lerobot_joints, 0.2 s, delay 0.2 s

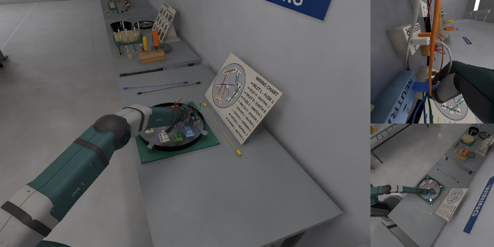R joints 26 74 50 -6 -51, 813 -379 61, 28 -65 -71, 96 23 17, 0, tips 6 37 123, 17 56 125, 7 46 62. Torso joints 625. Base. Camera -69 -353 766, 76 2 -65, 2 -100 0
{"j1.pos": 25.6, "j2.pos": 74.1, "j3.pos": 49.8, "j4.pos": -6.2, "j5.pos": -50.9, "grip.pos": 0, "thumb_x.pos": 6.0, "thumb_y.pos": 37.0, "thumb_z.pos": 123.0, "index_x.pos": 16.8, "index_y.pos": 55.5, "index_z.pos": 124.9, "middle_x.pos": 6.6, "middle_y.pos": 45.6, "middle_z.pos": 62.3, "t1.pos": 625.4, "forward.pos": 0.0, "left.pos": 0.0, "turn_left.pos": 0.0}

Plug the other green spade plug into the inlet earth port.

{"j1.pos": 25.5, "j2.pos": 75.1, "j3.pos": 48.5, "j4.pos": -5.8, "j5.pos": -50.8, "grip.pos": 0, "thumb_x.pos": 17.7, "thumb_y.pos": 58.5, "thumb_z.pos": 115.3, "index_x.pos": 20.0, "index_y.pos": 36.3, "index_z.pos": 116.2, "middle_x.pos": 6.6, "middle_y.pos": 45.6, "middle_z.pos": 62.3, "t1.pos": 625.3, "forward.pos": 0.1, "left.pos": 0.0, "turn_left.pos": 0.0}
